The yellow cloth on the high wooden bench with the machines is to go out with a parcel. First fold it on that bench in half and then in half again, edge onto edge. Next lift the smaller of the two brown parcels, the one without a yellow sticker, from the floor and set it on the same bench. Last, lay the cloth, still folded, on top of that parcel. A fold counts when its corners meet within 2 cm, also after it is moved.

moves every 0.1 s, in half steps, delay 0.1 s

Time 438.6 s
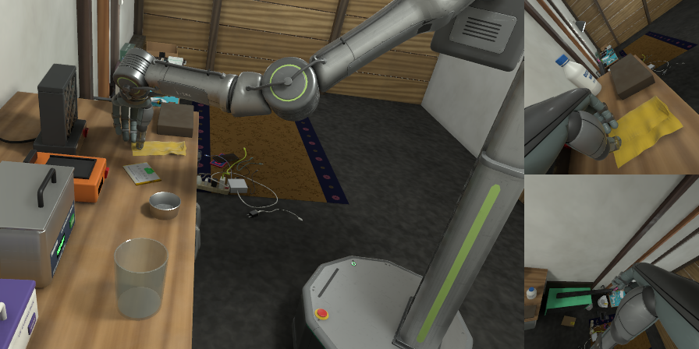C529 R513408618500600500413500550114t518487647i525624648m505625649r485625645l467623622e591419608 L445635509500600500527500404015t518460648i525427649m505428650r485428645l468425630e528569461

L502434500i500501500m499500500
L504442500500502500500m500502499
Li500501500
hold
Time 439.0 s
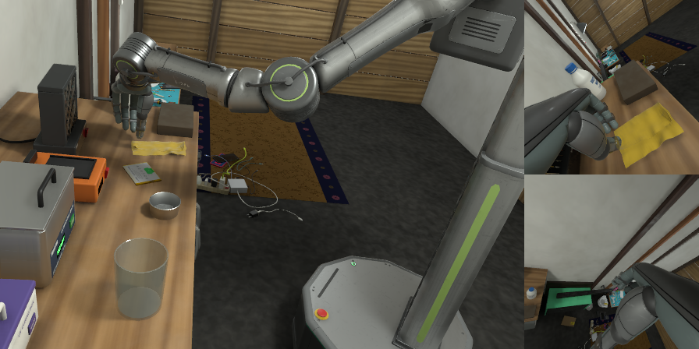C529 R513408618500600500413500550114t518487647i525624648m505625649r485625645l467623622e591419608 L445627509500600500527500404014t518460648i525428649m504428650r485428645l468425630e528568458

hold
hold
hold
L504490500500492500500
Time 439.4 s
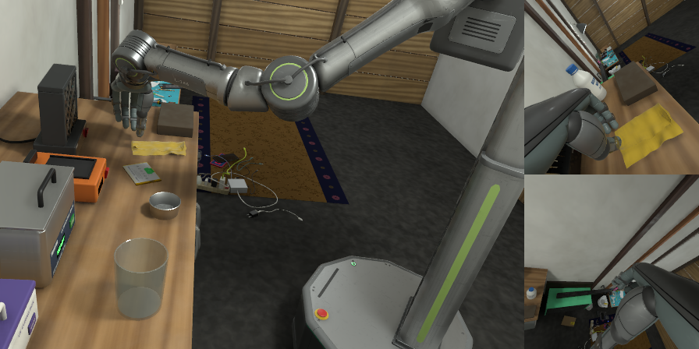C529 R513408618500600500413500550114t518487647i525624648m505625649r485625645l467623622e591419608 L445626509500600500526500404014t518460648i525428649m505428649r485428645l468425630e528568458

L504484498500484502500
L504476498500476502500
L502472498500470502500
L502468498500466500500
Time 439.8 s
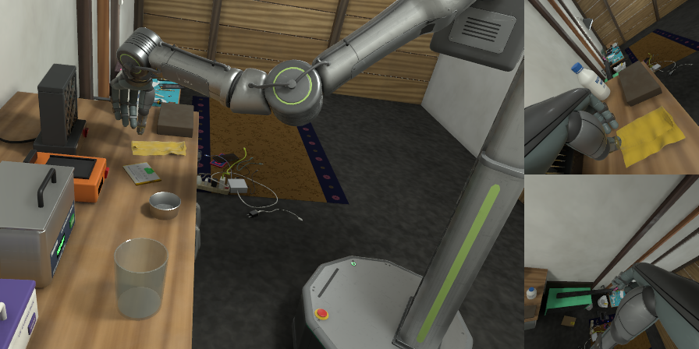C529 R513408618500600500413500550114t518487647i525624648m505625649r485625645l467623622e591419608 L445624509500600500535500406014t518460648i525428649m505428649r485428645l468425630e529569455

L502468498500464500500
L502468498502464500500
L502470496500466500500
L502472498500470502500
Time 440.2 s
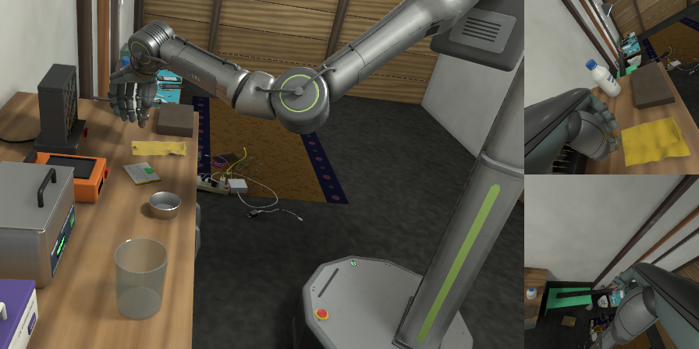C529 R513408618500600500413500550114t518487647i525624648m505625649r485625645l467623622e591419608 L445619508500600500554500416014t518460648i525428649m505428649r485428645l468425630e532571451

L504478498500478502500
L504486500500486500500
hold
L502494500500498500500
